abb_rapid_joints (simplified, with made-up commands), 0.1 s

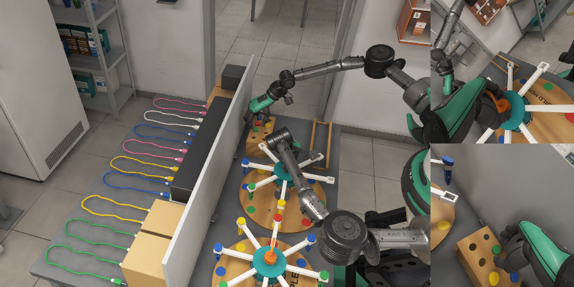R joints 106 56 -116 80 104 -39 -6, 613 -300 105, -1 0 -100, 91 42 -1, 31, tips 14 23 124, 23 70 125, 6 70 125, -10 40 66, -22 39 59. L joints 93 24 -87 85 115 -67 -50, 454 -54 158, 1 1 -100, 27 96 1, 23, tips 15 -25 124, 21 -63 126, 3 -63 125, -12 -57 122, -28 -60 109. Torso joints 290. Base. Camera 451 790 1023, 22 -70 -68, -96 -29 -1
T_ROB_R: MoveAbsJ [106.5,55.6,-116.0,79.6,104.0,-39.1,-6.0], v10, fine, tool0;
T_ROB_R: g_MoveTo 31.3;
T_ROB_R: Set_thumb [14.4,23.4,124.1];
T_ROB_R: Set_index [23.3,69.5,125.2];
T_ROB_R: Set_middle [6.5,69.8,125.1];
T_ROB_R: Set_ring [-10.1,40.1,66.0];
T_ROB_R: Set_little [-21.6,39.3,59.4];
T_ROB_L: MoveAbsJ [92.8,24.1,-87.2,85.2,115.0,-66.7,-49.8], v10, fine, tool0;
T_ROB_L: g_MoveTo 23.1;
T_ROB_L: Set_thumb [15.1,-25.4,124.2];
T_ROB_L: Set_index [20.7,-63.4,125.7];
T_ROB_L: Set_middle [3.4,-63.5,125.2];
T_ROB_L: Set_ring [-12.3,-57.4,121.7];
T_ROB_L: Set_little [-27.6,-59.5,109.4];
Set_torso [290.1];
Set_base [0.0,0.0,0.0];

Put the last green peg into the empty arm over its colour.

T_ROB_R: MoveAbsJ [106.3,55.4,-115.8,79.2,104.2,-39.2,-6.3], v20, fine, tool0;
T_ROB_R: g_MoveTo 31.4;
T_ROB_R: Set_thumb [13.9,23.0,124.1];
T_ROB_R: Set_index [22.7,68.7,125.2];
T_ROB_R: Set_middle [6.5,69.2,125.1];
T_ROB_R: Set_ring [-10.2,40.4,65.9];
T_ROB_R: Set_little [-20.8,39.4,59.0];
T_ROB_L: MoveAbsJ [92.0,24.0,-87.6,85.0,114.4,-66.2,-50.3], v40, fine, tool0;
T_ROB_L: g_MoveTo 8.5;
T_ROB_L: Set_thumb [19.4,-61.6,109.3];
T_ROB_L: Set_index [20.0,-41.1,117.2];
T_ROB_L: Set_middle [4.8,-50.9,120.2];
T_ROB_L: Set_ring [-12.3,-57.3,121.8];
T_ROB_L: Set_little [-27.5,-59.5,109.4];
Set_base [0.0,-0.1,0.0];
